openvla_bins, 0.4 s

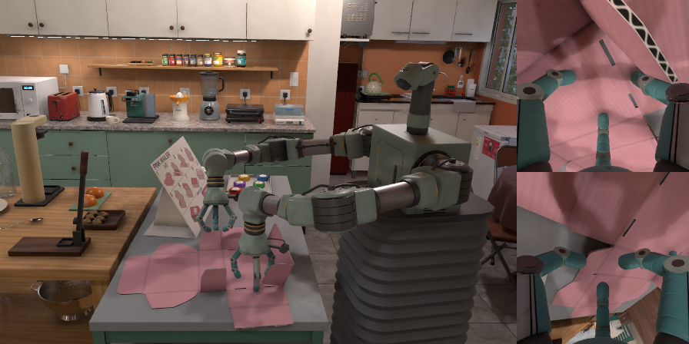R -141 201 1440, 3 100 -8, 14 -8 -99, 45, tips 0 -32 133, 26 15 132, -26 15 132. L -13 305 1240, -2 95 32, 14 32 -94, 81, tips 0 49 146, 43 -23 146, -42 -23 146. Base. Camera 693, 2 -95 -31

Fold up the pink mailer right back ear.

134 132 91 128 128 128 73 128 128 128 128 128 128 128 128 128 128 128 128 128 128 128 152 128 128 128 128 128 128 128 127 129 128 128 128
